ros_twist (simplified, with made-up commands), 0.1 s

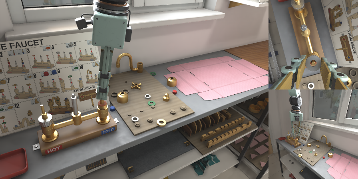R 614 435 943, 5 12 -99, 92 -39 0, 37. Camera 109 617 1303, 71 -42 -56, -48 -87 5

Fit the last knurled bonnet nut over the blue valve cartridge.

twist: {linear: {x: 0.001, y: 0.000, z: -0.064}, angular: {x: 0.00, y: 0.00, z: 0.00}}
gripper: {position: 0.027}
